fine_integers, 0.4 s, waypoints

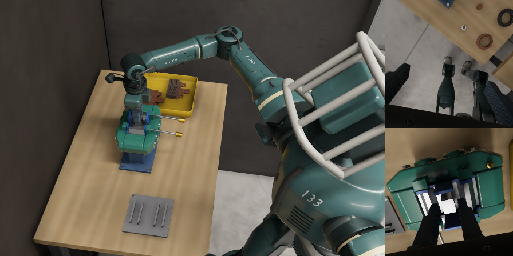R 390 -515 181, -1 -1 -100, -41 -91 1, 27. L 400 196 326, 0 0 -100, 0 -100 0, 110. Base. Camera 531 460 1243, -21 -62 -75, -96 28 4
39033,-51533,18051,30613,-6594,-192,2712,39974,19608,32643,31409,5,-5,11000,0,0,0

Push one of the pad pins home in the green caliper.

32696,-46955,20169,30643,-6599,-167,2193,39952,19633,32640,31406,3,-1,11000,21,-6,1
